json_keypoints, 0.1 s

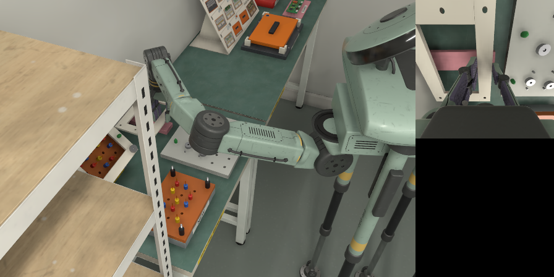R 760 -252 46, 0 0 -100, -94 33 0, 29. Base. Camera 501 899 1094, 6 -71 -71, -100 -8 0
{"arm": {"points": [760.5, -252.7, 166.3, 783.3, -260.5, 46.2, 736.8, -244.3, 46.4]}, "base": [0.0, 0.0, 0.000]}

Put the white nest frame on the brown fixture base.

{"arm": {"points": [749.6, -247.4, 203.4, 759.3, -250.6, 83.4, 739.5, -243.7, 83.5]}, "base": [-0.1, 0.0, 0.000]}
